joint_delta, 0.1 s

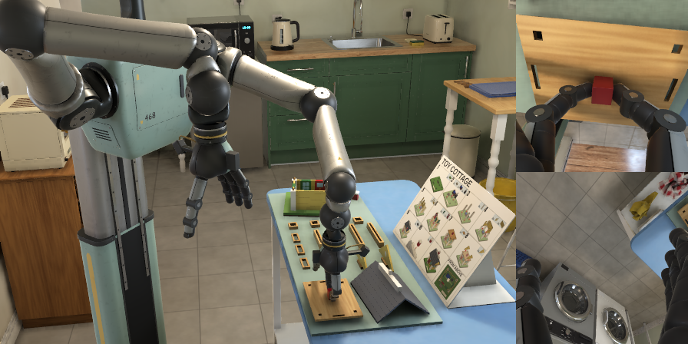R joints 139 40 -130 111 -73 31 63, 496 -255 1242, 0 0 -100, 0 100 0, 126, tips 0 -75 145, 23 74 147, 0 74 147, -23 74 147. L joints 73 19 -108 70 -65 -7 -86, 541 144 847, -4 4 -100, 66 -75 -6, 15, tips 0 18 144, 23 -99 132, 0 -15 146, -23 -99 132. Torso joints 885. Base. Camera 1114 -978 1722, -54 75 -39, 82 57 -3

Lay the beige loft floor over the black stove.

R500500500501500500500500 L504502502507496499504486t500484493i500506505m500522489r500506505 B500500500
